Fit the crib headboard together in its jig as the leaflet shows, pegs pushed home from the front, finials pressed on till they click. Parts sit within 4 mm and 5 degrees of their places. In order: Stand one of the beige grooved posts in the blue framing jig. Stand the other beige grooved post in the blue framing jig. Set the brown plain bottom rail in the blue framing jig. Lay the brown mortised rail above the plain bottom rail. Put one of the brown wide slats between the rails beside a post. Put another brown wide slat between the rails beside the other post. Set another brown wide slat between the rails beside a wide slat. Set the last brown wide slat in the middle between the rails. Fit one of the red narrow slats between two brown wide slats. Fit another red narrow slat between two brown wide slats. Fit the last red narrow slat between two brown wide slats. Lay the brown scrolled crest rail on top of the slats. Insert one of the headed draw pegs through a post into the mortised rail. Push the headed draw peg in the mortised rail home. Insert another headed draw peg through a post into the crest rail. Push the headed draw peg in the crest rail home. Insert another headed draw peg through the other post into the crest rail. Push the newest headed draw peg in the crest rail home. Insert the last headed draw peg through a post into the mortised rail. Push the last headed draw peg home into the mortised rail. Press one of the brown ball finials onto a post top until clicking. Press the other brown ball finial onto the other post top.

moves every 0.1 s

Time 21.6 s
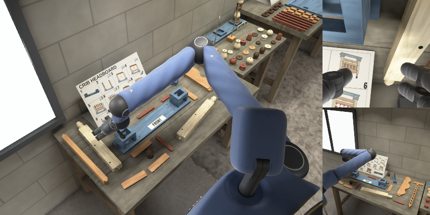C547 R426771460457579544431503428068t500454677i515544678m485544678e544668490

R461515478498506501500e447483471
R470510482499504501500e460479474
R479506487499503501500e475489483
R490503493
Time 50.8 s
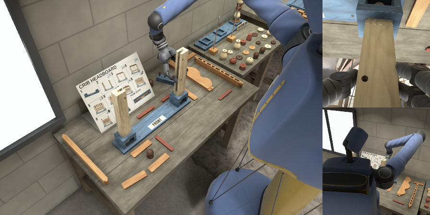C547 R526745536549573453569499572045t500467676i515534678m485534678e582624603

hold
R501500501
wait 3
R501500500
hold
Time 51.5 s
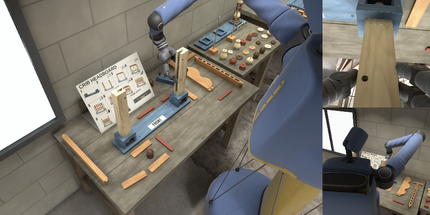C547 R526745535549574454569499572045t500467676i515535678m485534678e582624603

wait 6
Rt500522493i500479494m500484496
R502502501t500509498i500492498m500494499
R502503502t500499500i500501500m500501500
Rt500498500i500502500m500502500
Rt500497500i500503500m500503500
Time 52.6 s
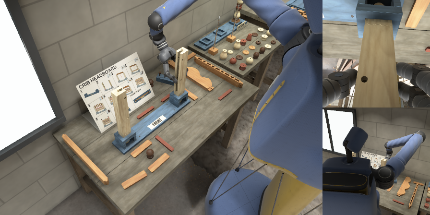C547 R526746536549574454569499572050t500464676i515537678m485536678e582624603

Rt500497500i500504500m500504500
R501501501t500491500i500507500m500507500
hold
hold
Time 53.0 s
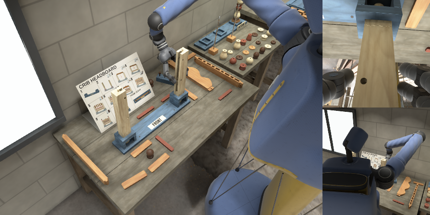C547 R526746536549574454569499572064t500456676i515543678m485543678e582624604

hold
hold
hold
R501500501
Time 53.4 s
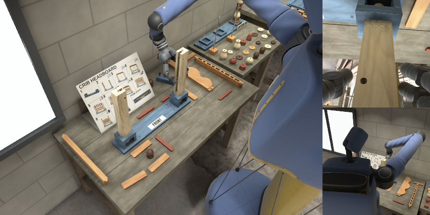C547 R526746536549574454569499572066t500455676i515544678m485543678e582624604

R498495504
R494490508
R491485511
R490483511
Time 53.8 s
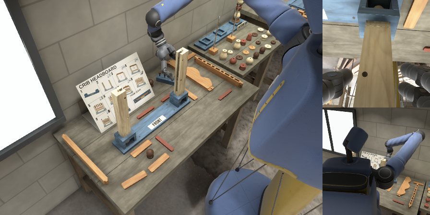C547 R523741539549574453569499572066t500455676i515544678m485543678e581622602

R490484511
R493488509
R497493506
hold
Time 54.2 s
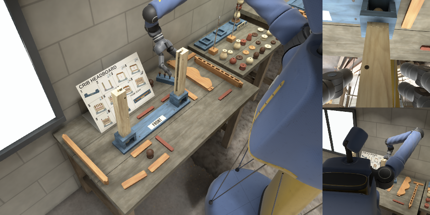C547 R520736542549574453569499572066t500455676i515544678m485543678e580617599

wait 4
R501501500
hold
hold
hold
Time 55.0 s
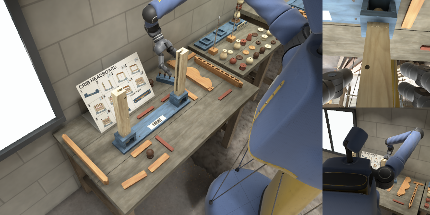C547 R520737541549574454569499572066t500455676i515544678m485543678e579617599

R494495500502505499500t500507500i500492500m500493500
R487490499505510498500t500512500i500488500m500488500
R479484497509516496500t500512500i500488500m500488500
R474480496511520495500t500503500i500498500m500498500
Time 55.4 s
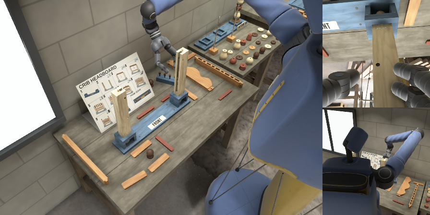C547 R515733541545575453578492562046t500465676i515534678m485534678e580617600

R469476495513522495500t500511497i500491498m500491498
R467475496513523495500t500503500i500497500m500498500e486488485
R466475495513524495500t500512497i500490498m500490498e483482480
R466475495514524495500t500498502i500501501m500500501e481484479
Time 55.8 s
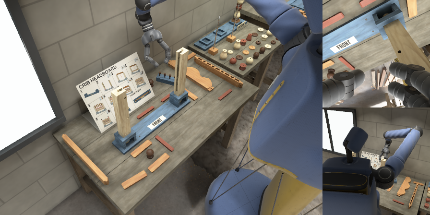C547 R498721538535582455593475526029t500474674i515526677m485527677e578613597

R467475495514525494500e479486478
R467475495513525495500e477481473
R467475495513524495500e475480469
R467475495514524495500t500499500m500501500e471479463
